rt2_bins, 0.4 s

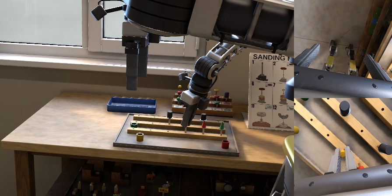R 305 -383 62, 25 -15 -96, -53 -85 -1, 12. L 399 64 314, 0 0 -100, 0 -100 0, 110. Base. Camera 259 846 502, 14 -95 -28, -99 -16 4

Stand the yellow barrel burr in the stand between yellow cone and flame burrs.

0 128 126 156 128 128 126 238 128 128 128 128 128 128 0 128 128 128
